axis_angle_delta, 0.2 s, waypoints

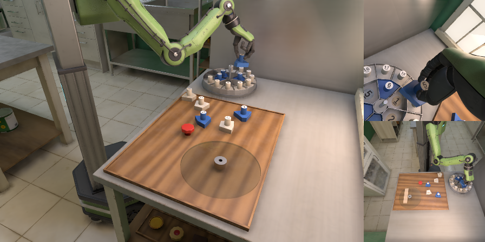R 579 -338 173, -4 2 -100, 78 -63 -5, 15, tips 15 31 124, 24 61 125, 6 62 125, -10 42 56. Base. Camera -177 -1199 568, 38 74 -56, 88 -47 -1

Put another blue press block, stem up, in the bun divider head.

position: 1.5 3.7 0.3; rotation: -0.06 -0.10 0.99 9.6; gripper: 0.0; thumb: 0.1 1.4 -0.4; index: -0.2 -0.7 -0.3; middle: -0.1 -0.7 -0.3; ring: 0.0 -0.1 0.0
